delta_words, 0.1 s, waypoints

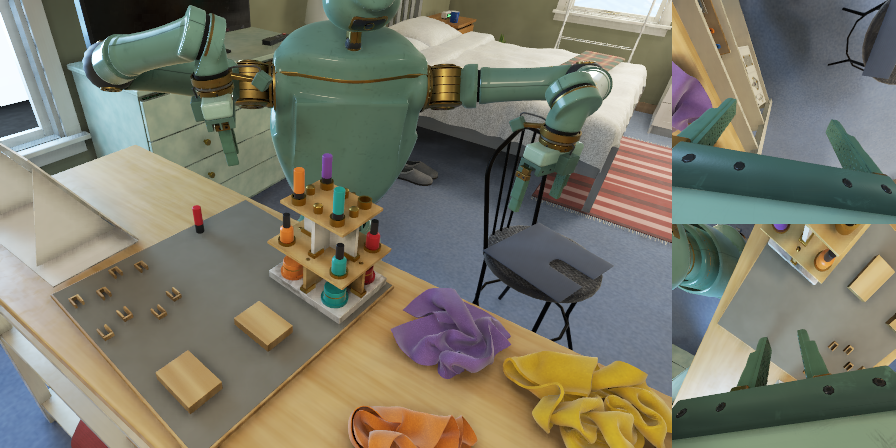R -176 381 747, 13 99 5, 19 2 -98, 33. L 430 460 761, 0 100 0, 88 0 48, 110. Camera 634, 3 58 81, 100 -5 0

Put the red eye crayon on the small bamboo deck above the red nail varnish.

R left 41 down 23 away 28 ccw 10 tipright 1 L right 0 tipaway 0
